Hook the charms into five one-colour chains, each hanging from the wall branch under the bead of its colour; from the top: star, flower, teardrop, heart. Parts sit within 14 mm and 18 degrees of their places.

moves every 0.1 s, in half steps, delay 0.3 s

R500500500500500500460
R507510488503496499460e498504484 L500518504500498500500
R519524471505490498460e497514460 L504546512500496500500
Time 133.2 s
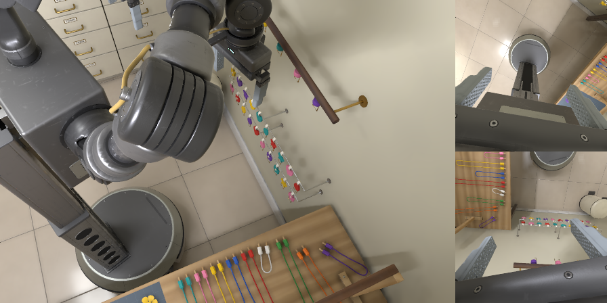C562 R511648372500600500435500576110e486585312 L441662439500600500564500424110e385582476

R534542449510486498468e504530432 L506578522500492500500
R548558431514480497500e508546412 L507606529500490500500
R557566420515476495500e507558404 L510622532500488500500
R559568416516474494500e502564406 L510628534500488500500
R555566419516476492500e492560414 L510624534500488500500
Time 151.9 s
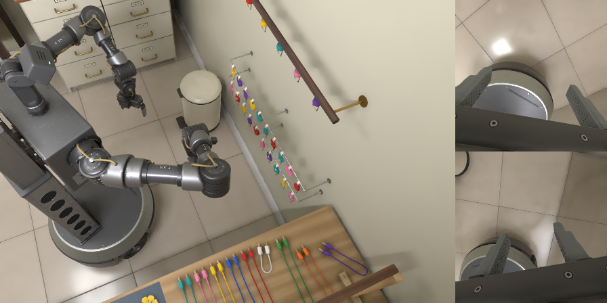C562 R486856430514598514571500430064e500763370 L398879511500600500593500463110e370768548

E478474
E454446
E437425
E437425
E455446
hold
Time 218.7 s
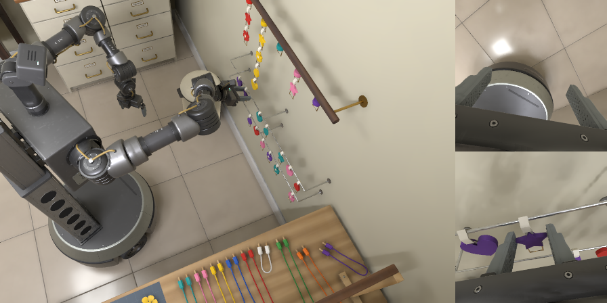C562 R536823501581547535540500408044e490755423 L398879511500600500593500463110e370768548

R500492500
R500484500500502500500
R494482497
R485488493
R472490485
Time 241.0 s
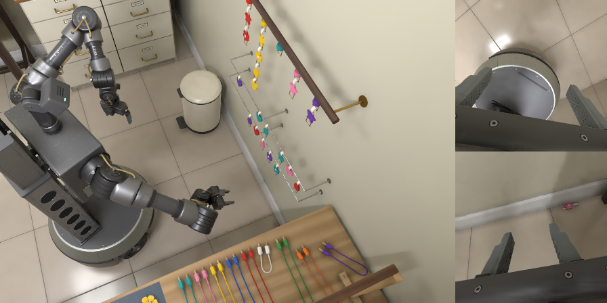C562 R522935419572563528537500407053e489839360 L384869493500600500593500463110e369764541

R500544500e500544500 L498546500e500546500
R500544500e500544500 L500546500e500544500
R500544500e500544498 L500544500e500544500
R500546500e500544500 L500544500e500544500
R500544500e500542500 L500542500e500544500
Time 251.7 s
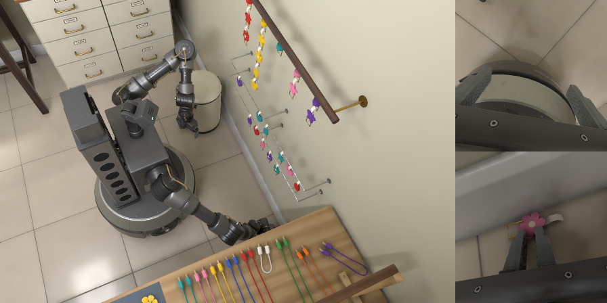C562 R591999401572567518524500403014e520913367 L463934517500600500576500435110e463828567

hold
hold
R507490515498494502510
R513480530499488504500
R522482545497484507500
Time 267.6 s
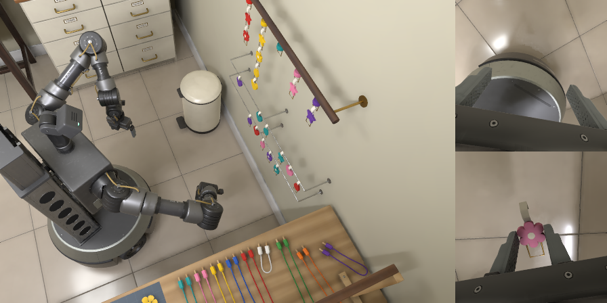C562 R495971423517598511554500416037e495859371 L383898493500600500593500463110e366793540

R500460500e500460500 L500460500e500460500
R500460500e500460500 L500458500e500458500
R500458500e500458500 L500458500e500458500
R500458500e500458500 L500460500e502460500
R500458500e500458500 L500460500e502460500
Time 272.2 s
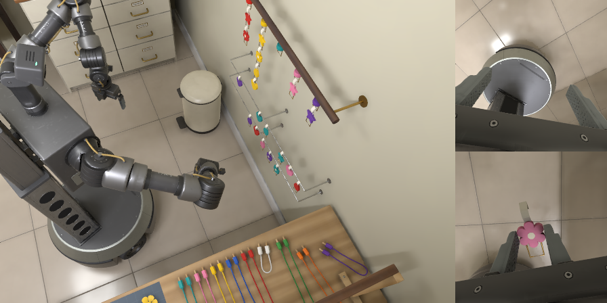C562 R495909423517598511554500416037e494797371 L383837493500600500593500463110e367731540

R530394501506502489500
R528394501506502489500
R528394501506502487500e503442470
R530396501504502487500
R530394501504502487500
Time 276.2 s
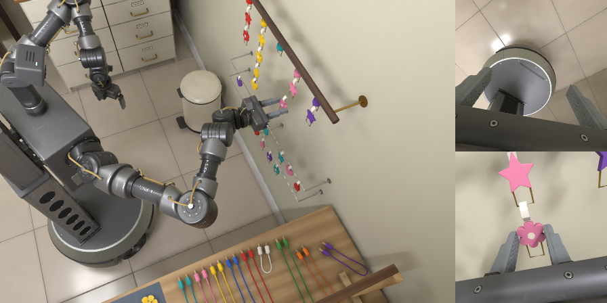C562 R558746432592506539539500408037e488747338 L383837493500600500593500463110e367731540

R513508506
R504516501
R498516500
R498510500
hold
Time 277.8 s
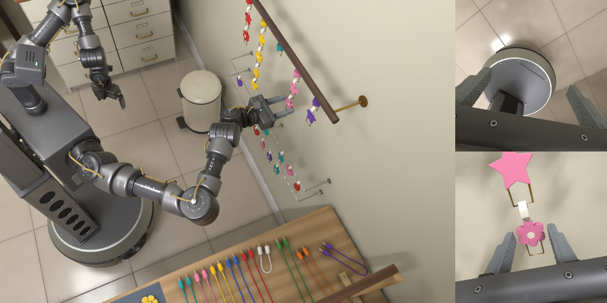C562 R563749434592506539539500408053e489747341 L383837493500600500593500463110e367731540

hold
hold
R471502489
R451510478
R461530477497500504500
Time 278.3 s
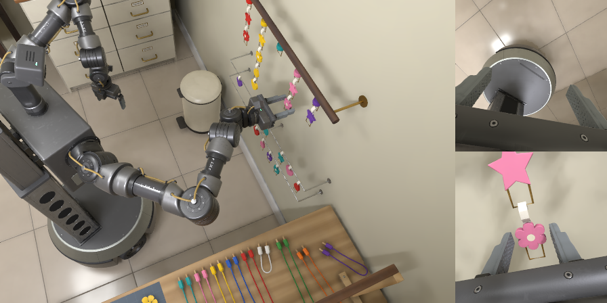C562 R563749434592506539539500408053e489747341 L383837493500600500593500463110e367731540

R489554482496500510504
R509586485493500515500e496516487
R513608482491500517500
R512614480491500517500
R510620477493500519500
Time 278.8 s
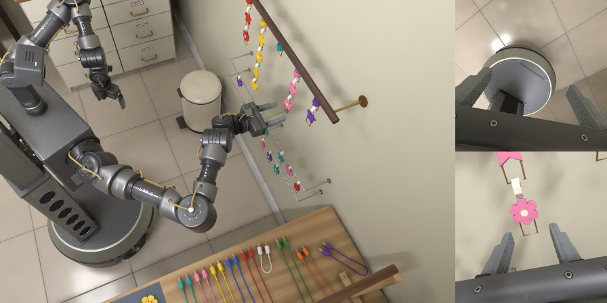C562 R557757430591511539539500408055e488751336 L383837493500600500593500463110e367731540

R510616477493500519500
R510616479493500519500
R510614479491500519500
R508614479491498519500
R510606479493498517500
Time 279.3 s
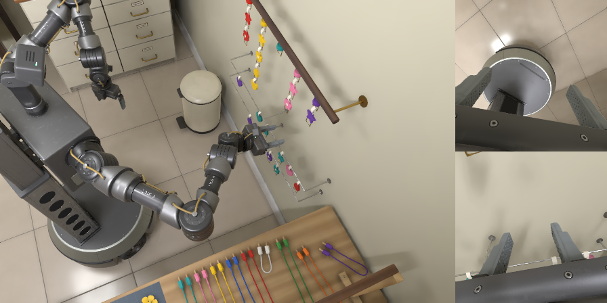C562 R560788424588528538539500408057e487758333 L383837493500600500593500463110e367731540

R507594481493500515500
R504574487496500513500
R504554490496500510500
R503526494
R498510498
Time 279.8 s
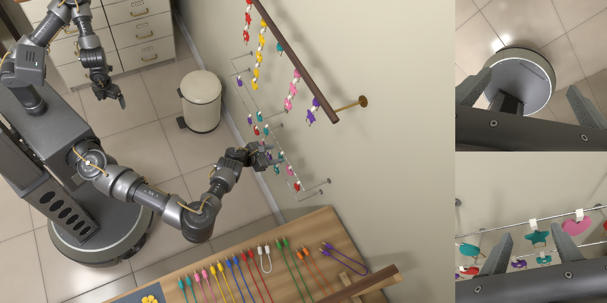C562 R562815419582544535540500408057e488763334 L383837493500600500593500463110e367731540

R498500500
hold
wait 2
R519506507
R536514516
R536516516
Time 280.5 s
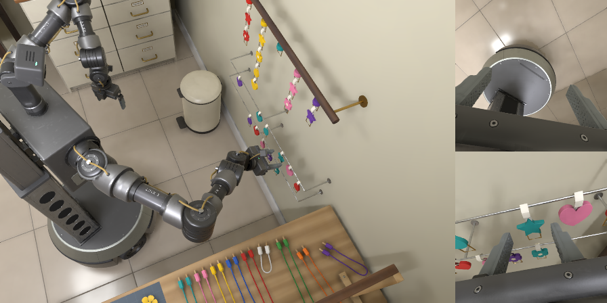C562 R563821418581547535540500408057e488764335 L383837493500600500593500463110e367731540

R524512512
R513502506
hold
hold
R498500500500500500486
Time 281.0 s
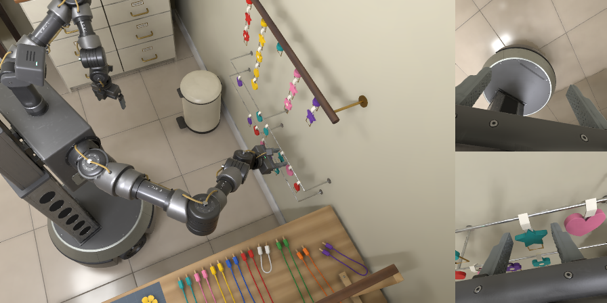C562 R569823421581547535540500408057e491765340 L383837493500600500593500463110e367731540

hold
hold
R500500500
hold
hold
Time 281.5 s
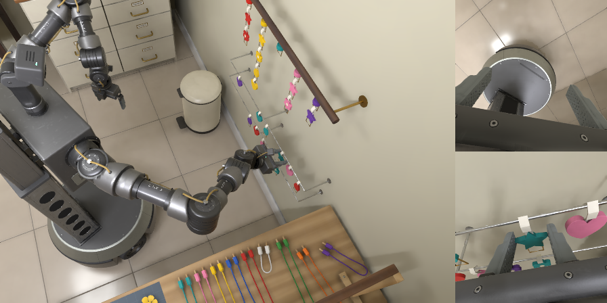C562 R570823421581547535540500408045e491765341 L383837493500600500593500463110e367731540

R500490500
R498482500
R494482497
R485488493
R471490489
R459482489
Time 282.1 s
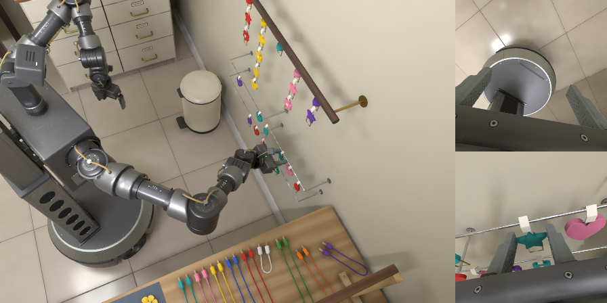C562 R570822421581547535540500408043e491764340 L383837493500600500593500463110e367731540

R461458504
R470432519
R476414534
R475402540
R475396540
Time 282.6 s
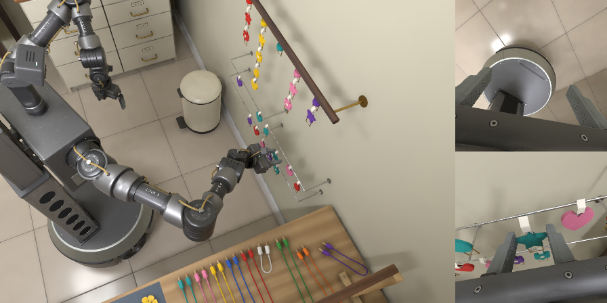C562 R562816420581547535540500408043e488764335 L383837493500600500593500463110e367731540

R475398538
R477396541e512436551
R479398541
R479398541
R481398543
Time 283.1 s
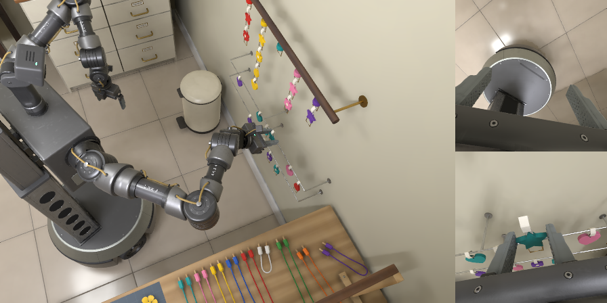C562 R556792429581547536540500408043e491754341 L383837493500600500593500463110e367731540

R482398544
R484398544e488422557
R484398544e475406553
R484398544e467404551
R486398544e461410552
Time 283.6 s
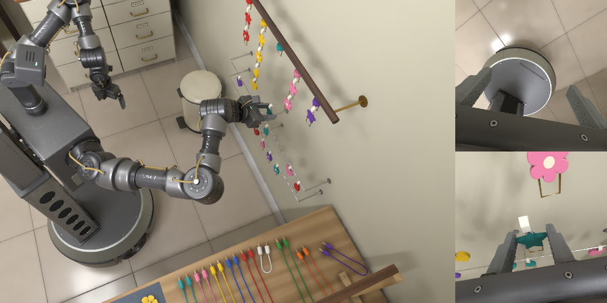C562 R551765440581547535540500408043e492738355 L383837493500600500593500463110e367731540

R489400543e462422555
R491408539e467440551
R492422535
R493440527500500500500
R497458520
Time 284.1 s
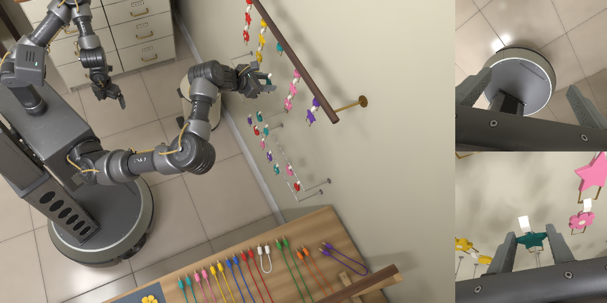C562 R547738452581547535540500408043e483715368 L383837493500600500593500463110e367731540

R498478510
hold
hold
hold
hold
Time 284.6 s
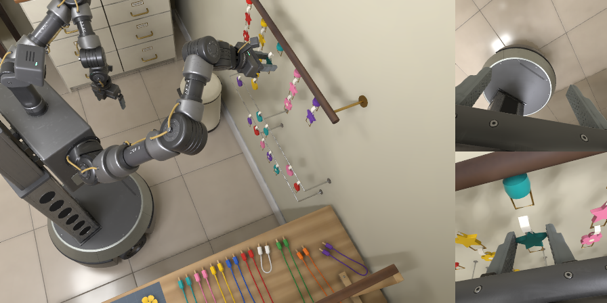C562 R546724458581547535540500408043e478707377 L383837493500600500593500463110e367731540

R519500507
R536500514
R538500517
R526502513
R511508506
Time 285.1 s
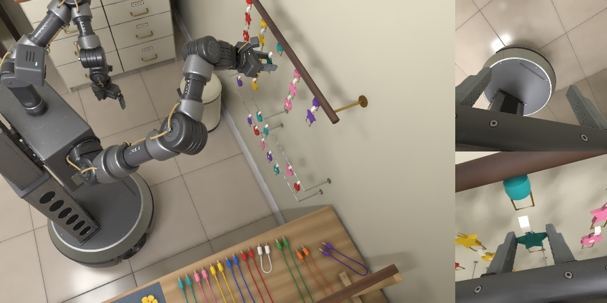C562 R547724458581547535540500408043e479707378 L383837493500600500593500463110e367731540

R502514502
R500514500
R500510500500500500514
hold
hold
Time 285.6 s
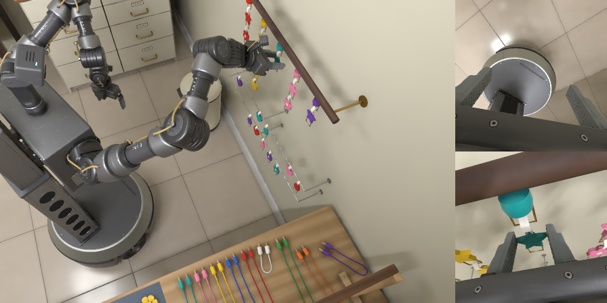C562 R553726461581547535540500408043e480709381 L383837493500600500593500463110e367731540

hold
hold
hold
R475502490
R455510480
R461536479
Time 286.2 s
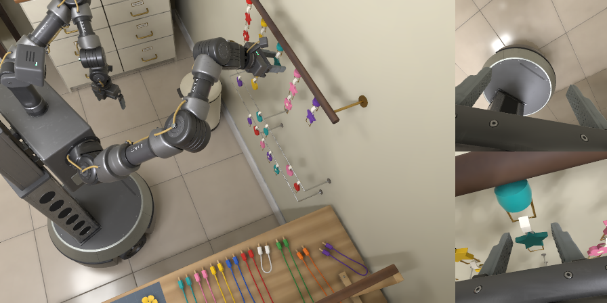C562 R553727461581547535540500408057e481710381 L383837493500600500593500463110e367731540

R484568485500502500490e516522474
R497596491e524534478
R499606492e526542478
R496610489e528548480
R494606489e525548484
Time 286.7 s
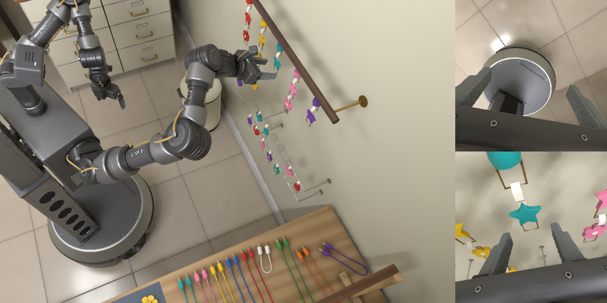C562 R546735457581547535539500408057e482712375 L383837493500600500593500463110e367731540

R495608491e524548488
R497610491e524550490
R499608492e524550492
R497608491e522550491
R499608492e521554495
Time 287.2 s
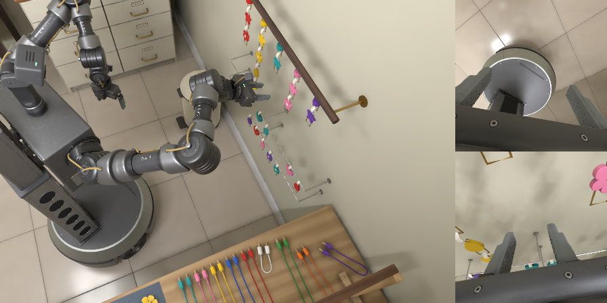C562 R545763455581547534539500408047e489724371 L383837493500600500593500463110e367731540

R501606492e519554497
R503608492e517556497
R503606494e517568493
R503606494e516578489
R505610493e512574490
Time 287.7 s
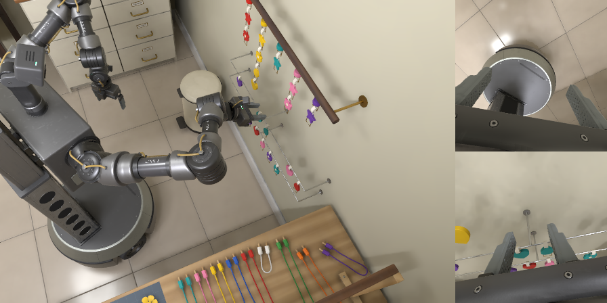C562 R545791453581547534539500408047e495737370 L383837493500600500593500463110e367731540

R507608495e509572493
R507606495e503570492
R507604495
R507604495e504566501
R507594497e500566502
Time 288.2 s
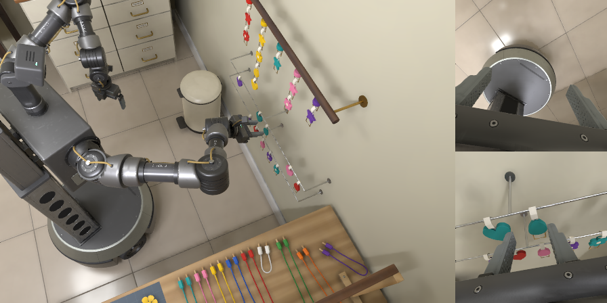C562 R547820451581547534539500408047e499756369 L383837493500600500593500463110e367731540

R507582497e499556504
R504562501e499542508
R502544500e498530510
R502522500e499514506
Re500502500
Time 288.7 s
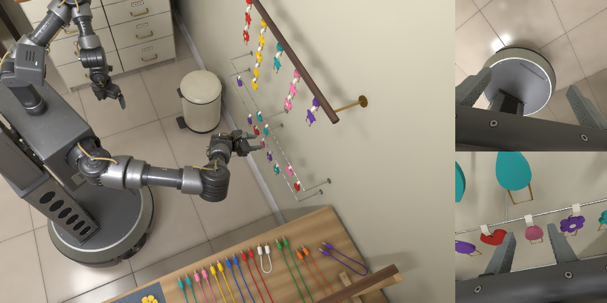C562 R549846450581547534538500408047e499773370 L383837493500600500593500463110e367731540

hold
hold
R517508509
R534516516
R535516518500498500500
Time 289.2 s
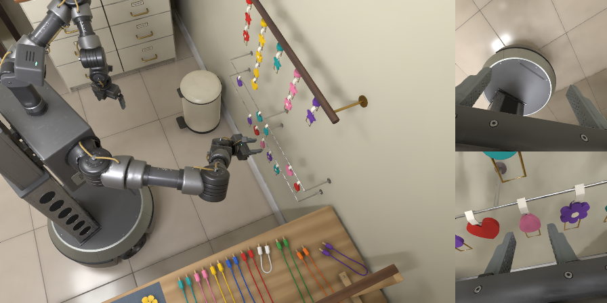C562 R549852450581547534539500408047e499777371 L383837493500600500593500463110e367731540

R526508513
R511502506
R504500501
hold
R500500498500500500485
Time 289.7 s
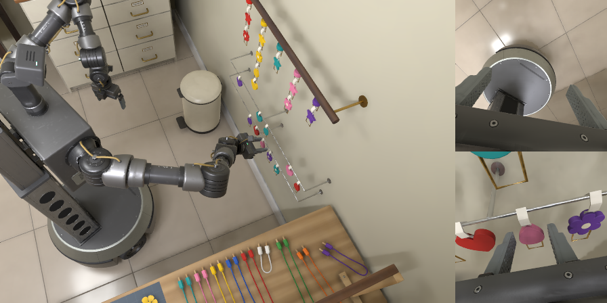C562 R556855453581547535540500408047e499779375 L383837493500600500593500463110e367731540

hold
hold
hold
hold
hold
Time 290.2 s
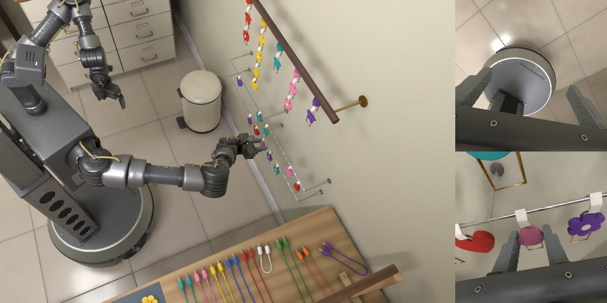C562 R556855453581547535540500408034e499779376 L383837493500600500593500463110e367731540

R500490500
R498482500
R492482499
R485488495
R472488487
R465482480
R474456475e498472465
R488428476
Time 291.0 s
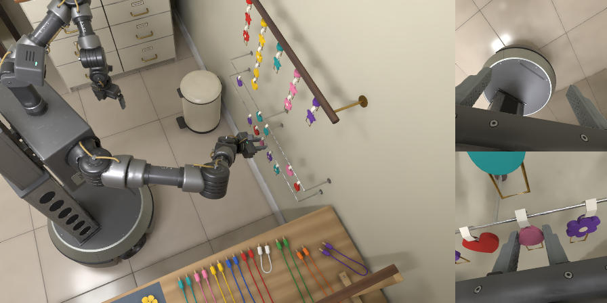C562 R555852453581547535540500408034e499777374 L383837493500600500593500463110e367731540

R498404475
R501394472
R503390470
R505388472e489450460
R507386473
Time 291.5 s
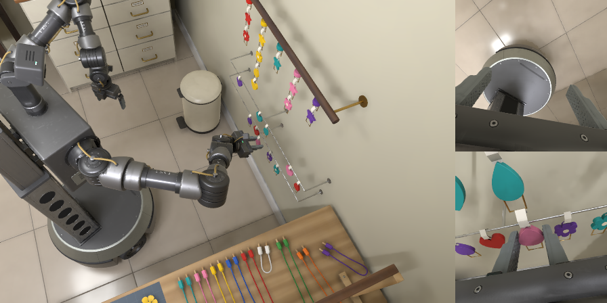C562 R549838446581547535540500408034e498770363 L383837493500600500593500463110e367731540

R508386475
R513388474500502500500
R516388476
R518390477
R518392479e489458490
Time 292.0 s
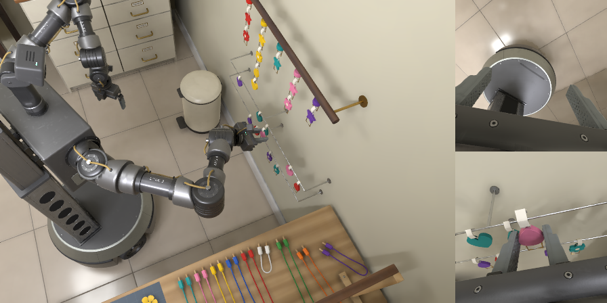C562 R550808439581547535540500408034e495758351 L383837493500600500593500463110e367731540

R517398481
R515412484
R512434490
R509454493
R505476497
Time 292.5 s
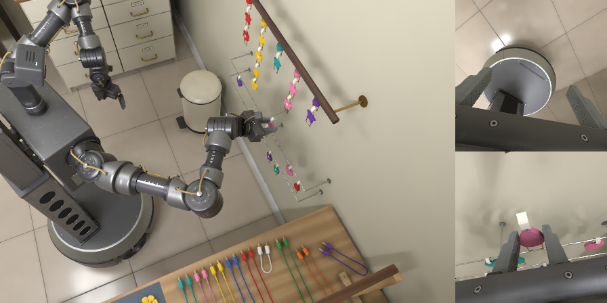C562 R555780433581547535540500408034e492749347 L383837493500600500593500463110e367731540

R502490498
hold
hold
R521498510
R540496517
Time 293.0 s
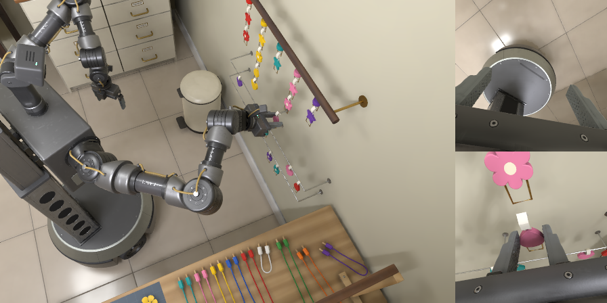C562 R557769431581547535539500408034e491745347 L383837493500600500593500463110e367731540

R540498517
R526500513
R513508506
R504514501
R500514500
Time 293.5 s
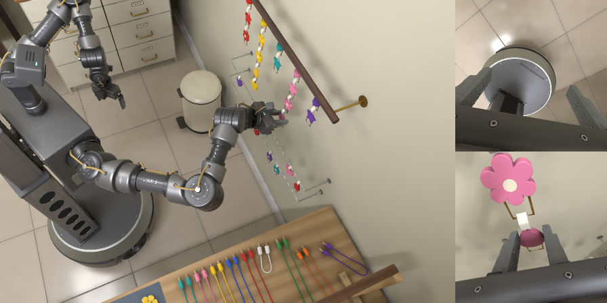C562 R563769434581547535539500408034e492745350 L383837493500600500593500463110e367731540

R498510500
hold
hold
hold
hold
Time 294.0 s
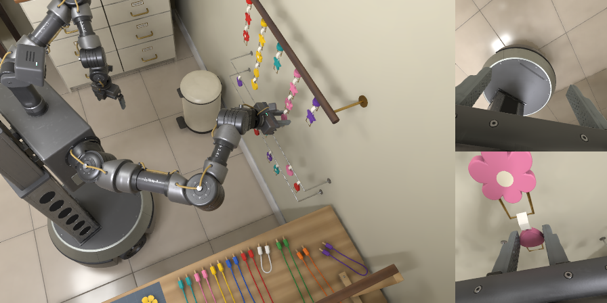C562 R565772435581547535539500408034e493746351 L383837493500600500593500463110e367731540

hold
R500502500
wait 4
R502502500500500500513
hold
R500500500
hold
hold
